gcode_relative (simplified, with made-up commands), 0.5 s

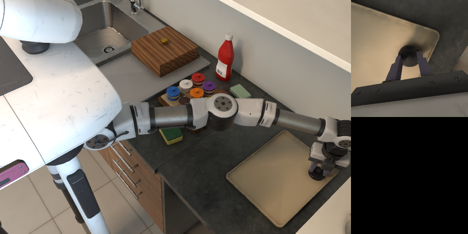R 808 -442 28, 8 4 -100, 49 -87 0, 34. Base. Camera 52 -574 951, 43 51 -75, 77 -63 1

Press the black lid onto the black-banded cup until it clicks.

G91 G1 X0.1 Y0.1 Z-1.5 A0.0 B0.0 C0.0 S0.1
